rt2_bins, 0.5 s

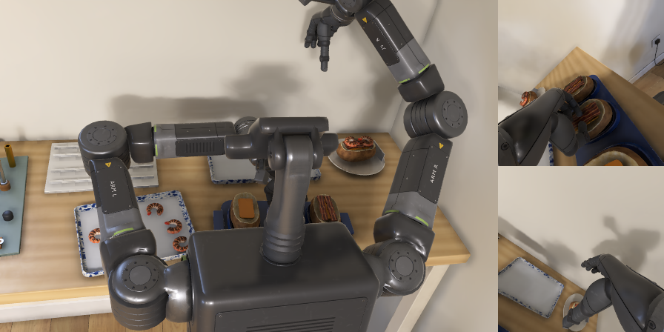R 560 -203 1227, 0 0 -100, 100 0 0, 96, tips 15 -12 123, 21 106 124, 4 106 125, -13 107 122, -28 104 102. L 363 -121 922, 1 0 -100, 10 99 0, 3, tips 18 -33 107, 19 -58 108, 6 -44 65, -10 -42 58, -22 -41 52. Base. Camera -430 213 1732, 74 -22 -63, -19 -98 11

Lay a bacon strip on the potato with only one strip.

0 128 128 128 128 128 128 0 128 128 128 128 128 128 128 128 128 128 128 128 128 128 128 128 129 127 129 128 128 255 128 128 128 128 128 128 128 128 128 128 128 128 128 128 128 128 128 128
